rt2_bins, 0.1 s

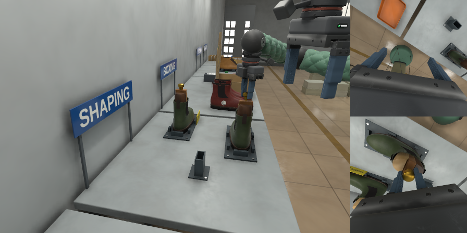R 553 -490 252, 0 0 -100, -28 96 0, 29. L 641 -28 402, 0 0 -100, 0 -100 0, 110. Camera 950 390 502, -11 -93 -35, -99 11 0

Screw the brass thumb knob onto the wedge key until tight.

0 128 128 127 128 128 128 215 128 128 128 128 128 128 0
